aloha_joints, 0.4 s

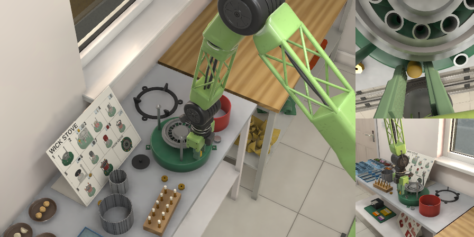R joints 7 48 123 2 9 -9, 717 -81 51, 0 0 -100, 1 -100 0, 27. Torso joints 609. Base. Camera 246 867 1445, 33 -57 -75, -86 -51 0
[0.124, 0.834, 2.147, 0.027, 0.157, -0.155, 0.26, 0.609, 0.000, 0.000, 0.000]

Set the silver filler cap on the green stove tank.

[0.122, 0.816, 2.148, 0.020, 0.176, -0.147, 0.26, 0.609, 0.000, 0.000, 0.000]
